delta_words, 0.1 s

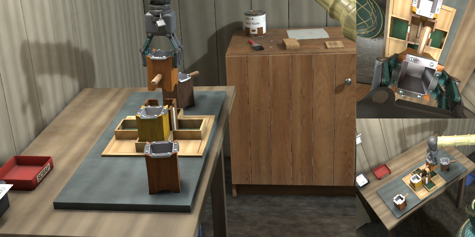R -88 503 1702, -5 100 0, -97 -5 24, 80. Camera 727, -3 38 93, 100 8 0

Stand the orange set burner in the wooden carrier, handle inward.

R right 1 down 36 near 2 ccw 3 close 12
